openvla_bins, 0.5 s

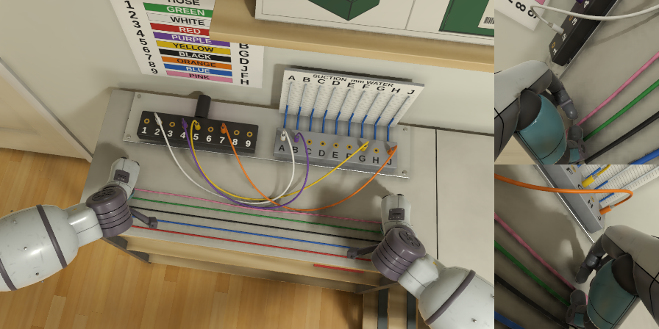R 389 154 1100, 38 35 85, 13 -94 33, 3, tips 24 41 133, 27 75 135, 8 54 92. L -338 59 1140, -36 27 89, -12 93 -34, 3, tips 24 -41 133, 27 -75 136, 9 -54 93. Base. Camera 1094, -1 -35 -94

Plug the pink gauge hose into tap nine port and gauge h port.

129 130 132 128 128 128 7 128 128 128 128 128 128 128 128 128 128 130 131 128 128 128 6 128 128 128 128 128 128 128 128 128 128 128 128
